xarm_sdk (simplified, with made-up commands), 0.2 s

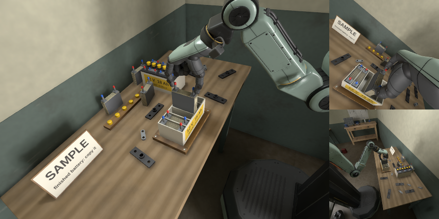R 495 156 183, 1 1 -100, 100 1 1, 45, tips 19 13 149, 20 99 150, 8 54 76, -14 51 67. Base. Camera 279 571 539, 42 -58 -70, -85 -52 -9
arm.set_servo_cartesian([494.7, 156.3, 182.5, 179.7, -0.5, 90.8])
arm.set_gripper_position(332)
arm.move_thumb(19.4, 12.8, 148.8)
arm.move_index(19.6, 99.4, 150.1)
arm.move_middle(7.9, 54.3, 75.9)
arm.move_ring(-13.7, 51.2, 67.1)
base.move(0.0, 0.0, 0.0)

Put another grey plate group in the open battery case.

arm.set_servo_cartesian([494.7, 156.4, 178.4, 179.6, -0.5, 90.8])
arm.set_gripper_position(219)
arm.move_thumb(20.7, 37.1, 145.9)
arm.move_index(21.8, 75.6, 147.2)
arm.move_middle(7.9, 54.3, 75.8)
arm.move_ring(-13.6, 51.3, 67.1)
